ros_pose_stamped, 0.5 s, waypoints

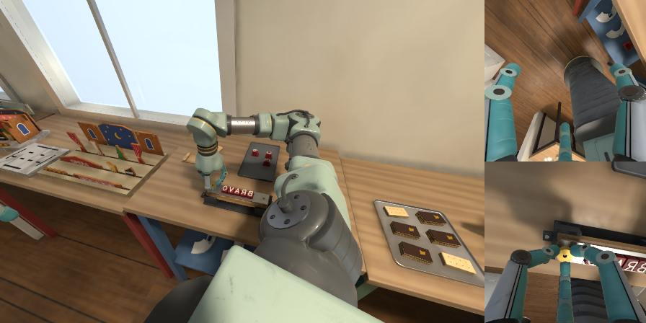R 366 -425 75, 0 0 -100, -99 12 0, 20, tips 0 -18 146, 15 9 146, -16 9 146. L 451 29 318, 0 0 -100, 0 -100 0, 142, tips 0 82 147, 71 -41 147, -71 -41 147. Base. Head -62 39. Camera 64 -78 551, 36 -68 -64, -89 -47 0
right_pose: {position: {x: 0.3661, y: -0.4249, z: 0.0753}, orientation: {x: -0.662, y: 0.749, z: 0.000, w: 0.002}}
right_gripper: {position: 0.0201}
right_thumb: {thumb_x: 0.0000, thumb_y: -0.0185, thumb_z: 0.1456}
right_index: {index_x: 0.0153, index_y: 0.0086, index_z: 0.1458}
right_middle: {middle_x: -0.0157, middle_y: 0.0092, middle_z: 0.1460}
left_pose: {position: {x: 0.4513, y: 0.0293, z: 0.3180}, orientation: {x: -1.000, y: 0.000, z: 0.001, w: 0.001}}
left_gripper: {position: 0.1421}
left_thumb: {thumb_x: 0.0000, thumb_y: 0.0820, thumb_z: 0.1466}
left_index: {index_x: 0.0711, index_y: -0.0411, index_z: 0.1465}
left_middle: {middle_x: -0.0711, middle_y: -0.0410, middle_z: 0.1465}
base: {forward: 0.0000, left: 0.0000, turn_left: 0.000}
head: {pan: -1.087, tilt: 0.686}

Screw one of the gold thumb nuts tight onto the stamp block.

right_pose: {position: {x: 0.3676, y: -0.4250, z: 0.0751}, orientation: {x: -0.068, y: 0.998, z: 0.001, w: 0.001}}
right_gripper: {position: 0.0054}
right_thumb: {thumb_x: 0.0000, thumb_y: -0.0100, thumb_z: 0.1416}
right_index: {index_x: 0.0042, index_y: 0.0024, index_z: 0.1398}
right_middle: {middle_x: -0.0036, middle_y: 0.0004, middle_z: 0.1391}
left_pose: {position: {x: 0.4514, y: 0.0292, z: 0.3179}, orientation: {x: -1.000, y: 0.000, z: 0.001, w: 0.000}}
base: {forward: 0.0000, left: 0.0001, turn_left: 0.000}
